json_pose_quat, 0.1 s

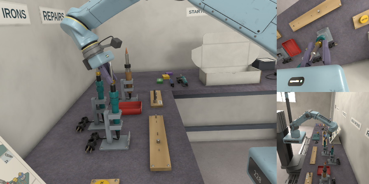R 541 -293 238, -44 11 -89, 22 98 1, 24. Base. Camera 411 347 404, 6 -95 -31, -100 -4 -7
{"arm": {"position": [0.541, -0.293, 0.238], "rotation": [0.229, -0.107, -0.967, -0.029], "gripper": 0.024}, "base": [0.000, 0.000, 0.000]}

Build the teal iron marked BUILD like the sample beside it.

{"arm": {"position": [0.540, -0.294, 0.237], "rotation": [0.216, -0.035, -0.976, -0.012], "gripper": 0.021}}
